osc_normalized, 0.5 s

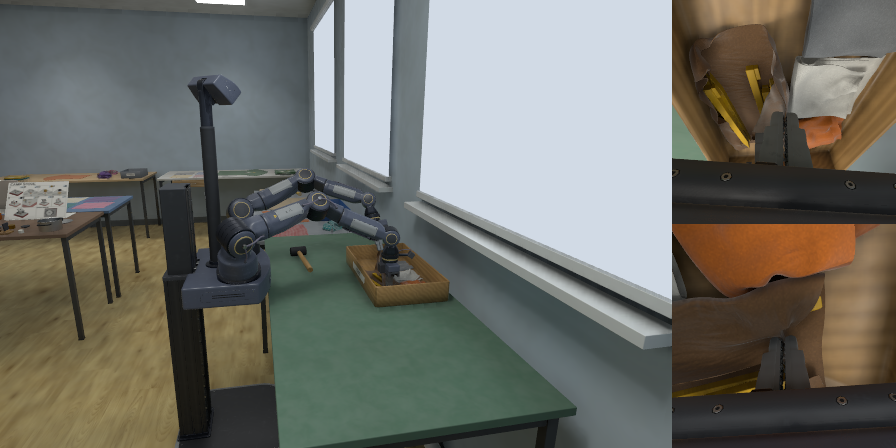R 647 -127 22, 0 0 -100, 1 -100 0, 2. L 670 82 130, 14 -43 -89, 99 1 15, 2. Base. Camera 144 -1588 688, 19 95 -25, 98 -19 0

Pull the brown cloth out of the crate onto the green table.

[0.002, 0.007, 0.028, 0.000, 0.000, 0.000, 0.93, 0.000, 0.000, 0.000, 0.000, 0.000, 0.000, 0.97, 0.000, 0.000, 0.000]
